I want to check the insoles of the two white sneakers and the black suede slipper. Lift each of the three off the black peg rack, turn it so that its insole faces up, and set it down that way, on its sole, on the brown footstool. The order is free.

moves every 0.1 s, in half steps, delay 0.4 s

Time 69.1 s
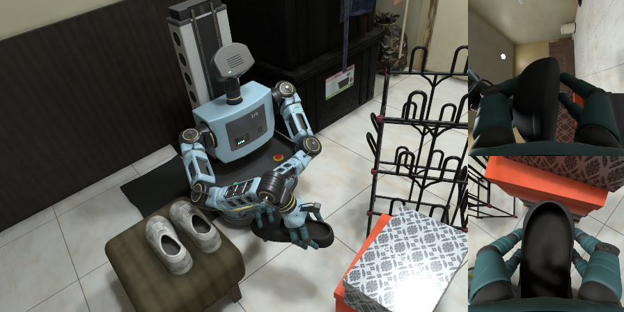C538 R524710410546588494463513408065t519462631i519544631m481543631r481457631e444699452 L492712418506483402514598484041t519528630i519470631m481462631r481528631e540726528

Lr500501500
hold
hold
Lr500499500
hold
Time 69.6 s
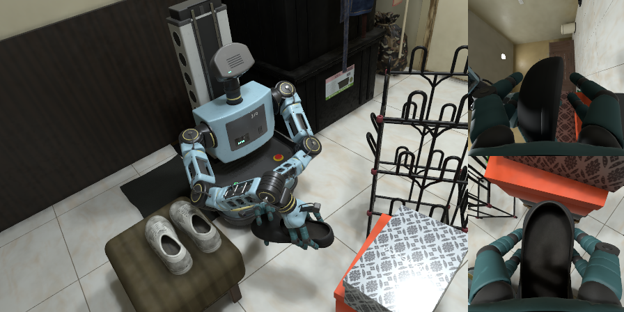C538 R524710410547588494463513408065t519462631i519544631m481543631r481457631e444699452 L492712418506483402514598484069t519543631i519457631m481454631r481545631e540726528

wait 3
L500500510
L499502526
R492494497499500502500 L498506545
R479490485497502505500 L496510565
R459484471493504510500 L494512579e533526533
R438478457491506513500 L495514584
R417472447489508516500 L496512580
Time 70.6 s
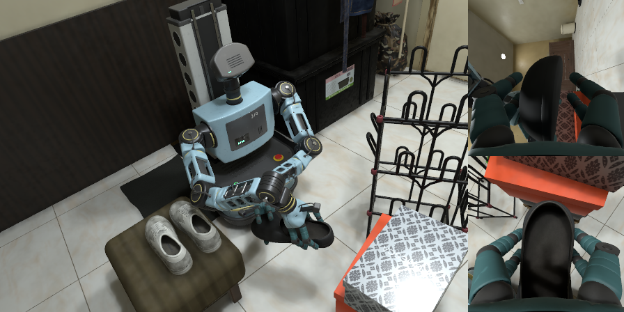C538 R524710410547588494463513408065t519462631i519544631m481543631r481457631e444699451 L492712421506483402514598484069t519543631i519457631m481456631r481544631e541728530

R399468439487510518500 L498510567
R386470440489512519500 L497506547
R378472444490512518500e445476491 L498504528
R373476451491514516500e434480493
R370478459491514513500
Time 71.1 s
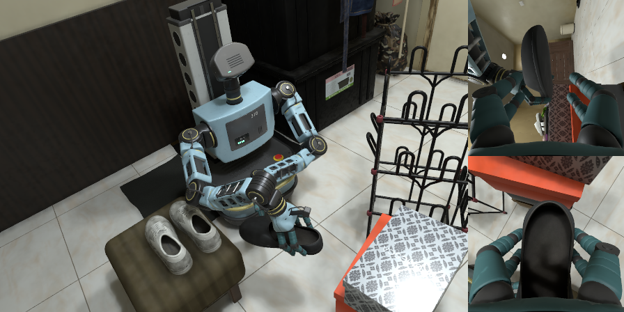C538 R511706401539591487459504409065t519462631i519544631m481543631r481457631e439695450 L491715437506483402514598484069t519543631i519457631m481456631r481544631e548733537

R366482468492514511500
R365486474492514511500
R362490482494516508500
R362494489495518507500
R360498495497518505500
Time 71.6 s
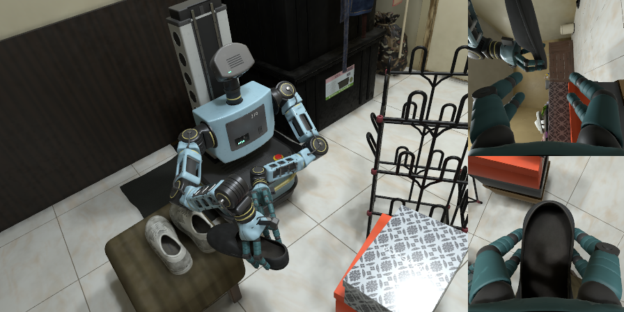C538 R485702390528593477450494413065t519462631i519544631m481543631r481457631e425692449 L490716440506483402514598484069t519543631i519457631m481456631r481544631e549734538

R361500501498516503500
R361502508499516502500
R362504513500518500500
R363506519501518498500e397492553
R362510523502518497500
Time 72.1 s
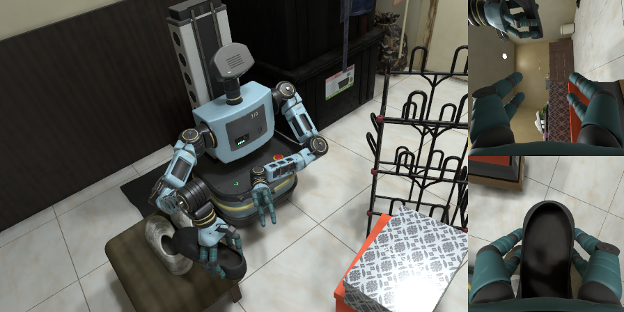C538 R456701387521593471441488420065t519462631i519544631m481543631r481457631e406694452 L490716440506483402514598484069t519543631i519457631m481456631r481544631e549734538

R361512528503518495500
R363512532505518493500
R366512536505518493500
R366514538503518492500
R372514540503518492500
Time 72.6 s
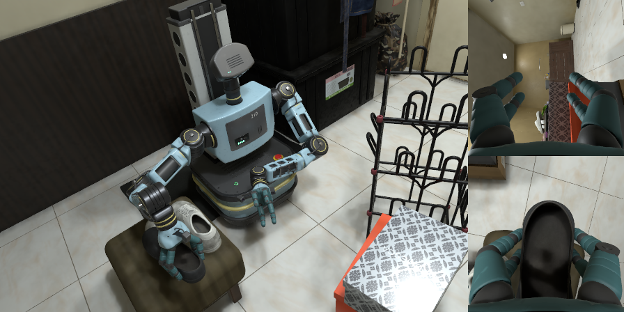C538 R427704390520593468431490428065t519462631i519544631m481543631r481457631e384693464 L490716440506483402514598484069t519543631i519457631m481456631r481544631e549734538

R379514540504516491500
R397512536503514492500
R419510529505512493500
R446506521
R471502514
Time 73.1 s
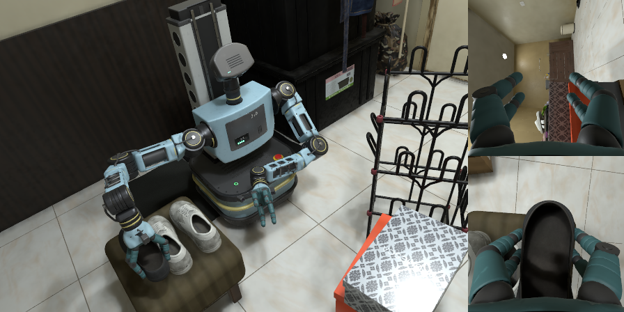C538 R400708397522592468422496437065t519462631i519544631m481543631r481457631e368678486 L491716440506483402514598484069t519543631i519457631m481456631r481544631e549734538

R488500506
hold
hold
hold
hold
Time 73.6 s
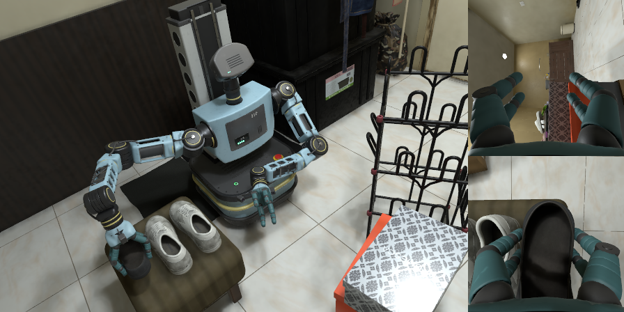C538 R389709401523592468419500441065t519462631i519544631m481543631r481457631e365675493 L490716440506483402514598484069t519543631i519457631m481456631r481544631e549734538

hold
R502496501
hold
R502496501
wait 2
R500512503
R499530502
R499552502
R497568500
R497576500
R496578502
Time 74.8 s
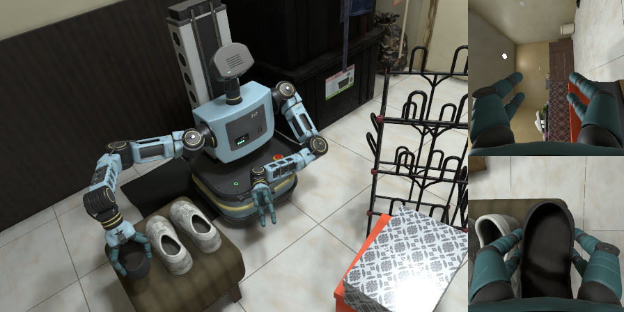C538 R389710401523592468419500441065t519462631i519544631m481543631r481457631e365675493 L491716440506483402514598484069t519543631i519457631m481456631r481544631e549734538

R496568502
R496554502
R499532502
hold
hold
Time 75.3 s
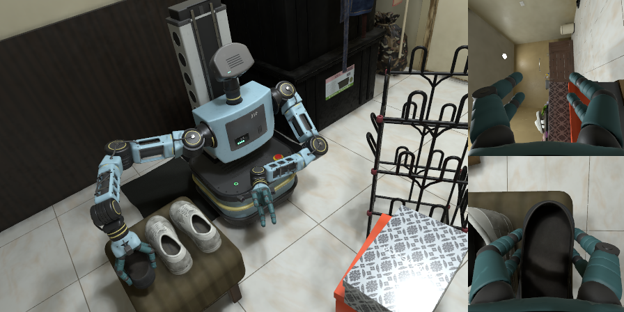C538 R389725401523592469419500441065t519462631i519544631m481543631r481457631e364675494 L490716440506483402514598484069t519543631i519457631m481456631r481544631e549734538

hold
hold
R500500503
R500504503
R499508502
